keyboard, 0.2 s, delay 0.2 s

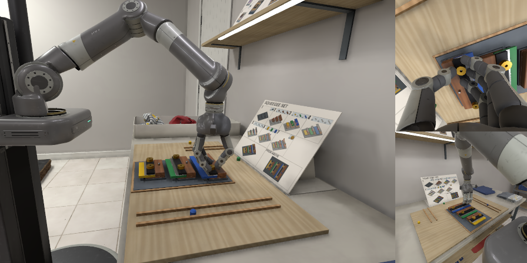R 58 269 683, 1 100 0, -99 1 14, 21, tips 0 -22 175, 30 7 177, 0 22 178, -30 8 177. Base. Camera 341, 1 23 97, 100 -4 0

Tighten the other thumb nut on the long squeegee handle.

> x21 thumb 0 24 -11 index 0 -14 -7 middle 0 -14 -5 ring 0 -12 -7
